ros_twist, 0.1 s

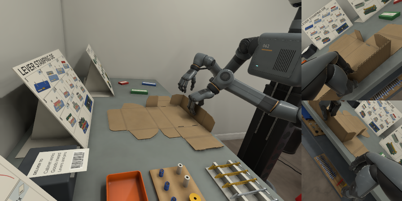R 418 -288 62, -13 -4 -99, 96 23 -13, 52, tips 21 15 124, 27 83 125, 6 84 125, -16 84 121. L 551 -25 38, 0 -10 -100, -99 16 -2, 0, tips 17 -32 122, 23 -47 124, 6 -45 122, -13 -47 121. Base. Camera 1037 574 369, -35 -86 -38, -94 33 11

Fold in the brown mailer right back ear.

right_twist: {linear: {x: 0.000, y: 0.000, z: 0.000}, angular: {x: 0.00, y: 0.00, z: 0.00}}
right_gripper: {position: 0.040}
right_thumb: {thumb_x: 0.033, thumb_y: 0.115, thumb_z: -0.067}
right_index: {index_x: 0.002, index_y: 0.034, index_z: -0.008}
right_middle: {middle_x: 0.000, middle_y: 0.028, middle_z: -0.005}
right_ring: {ring_x: -0.003, ring_y: 0.027, ring_z: -0.007}
left_twist: {linear: {x: 0.000, y: 0.000, z: 0.000}, angular: {x: 0.00, y: 0.00, z: 0.00}}
left_gripper: {position: 0.000}
left_thumb: {thumb_x: 0.000, thumb_y: 0.000, thumb_z: 0.000}
left_index: {index_x: 0.000, index_y: 0.000, index_z: 0.000}
left_middle: {middle_x: 0.000, middle_y: 0.000, middle_z: 0.000}
left_ring: {ring_x: 0.000, ring_y: 0.000, ring_z: 0.000}
cmd_vel: {linear: {x: 0.000, y: 0.000}, angular: {z: 0.00}}
